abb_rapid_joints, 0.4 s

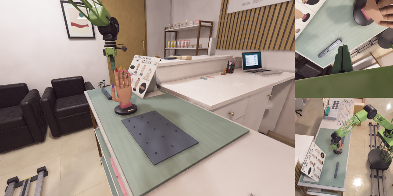R joints -7 45 77 0 58 -120, 986 116 218, 0 0 -100, -80 -60 0, 0. Torso joints 690. Base. Camera 399 -492 362, 79 49 -37, 52 -85 -3
MoveAbsJ [-7.1,44.9,77.5,0.1,57.6,-120.1], vmax, fine, tool0;
g_MoveTo 0.4;
Set_torso [690.3];
Set_base [0.0,0.0,0.0];

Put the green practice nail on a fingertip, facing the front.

MoveAbsJ [-2.4,40.2,81.9,0.1,57.8,-145.4], vmax, fine, tool0;
g_MoveTo 0.0;
Set_base [-0.1,-0.1,0.0];
